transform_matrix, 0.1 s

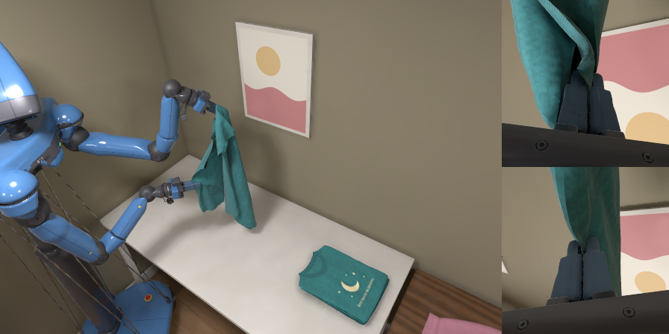R 580 123 1239, 94 31 -12, -31 95 2, 6. L 731 200 1561, 76 18 -62, -19 98 5, 7. Base. Camera 862 -1052 2286, -2 77 -64, 100 -4 -8
right matrix: -0.122 -0.306 0.944 0.580 -0.019 0.952 0.306 0.123 -0.992 0.019 -0.122 1.239; gripper: 0.006
left matrix: -0.618 -0.186 0.764 0.731 -0.076 0.981 0.178 0.200 -0.782 0.052 -0.621 1.561; gripper: 0.007
base: 0.000 0.000 0.000

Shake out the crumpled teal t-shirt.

right matrix: -0.107 -0.373 0.922 0.546 -0.022 0.928 0.373 0.122 -0.994 0.019 -0.107 1.263; gripper: 0.000
left matrix: -0.584 -0.238 0.776 0.720 -0.095 0.969 0.226 0.235 -0.806 0.059 -0.589 1.563; gripper: 0.000
